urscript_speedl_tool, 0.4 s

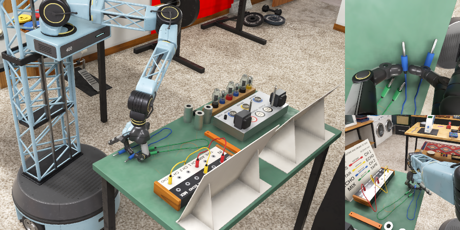R -100 1181 1439, -8 100 1, -73 -6 68, 11, tips 0 -12 157, 30 125 157, 0 23 160, -30 124 157. Base. Camera 1184, 3 55 83, 100 -5 0

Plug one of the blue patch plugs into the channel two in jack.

speedl(in_tool([-0.002, 0.000, 0.001, 0.00, 0.00, 0.00]), a=5)
rq_move(254)
set_thumb([0.000, 0.032, -0.029])
set_index([0.000, -0.018, 0.016])
set_middle([0.000, -0.070, -0.043])
set_ring([0.000, -0.018, 0.015])
set_base([0.000, 0.000, 0.000])
